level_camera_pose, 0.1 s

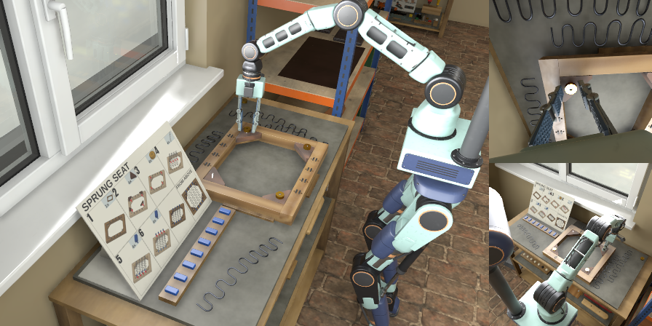R 61 986 1530, -3 99 -15, 98 0 -18, 38. Base. Camera 1070, 3 60 80, 100 -5 0
R515746632497599485598500482038 B500500500

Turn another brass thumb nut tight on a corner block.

R515746632501599490600500505038
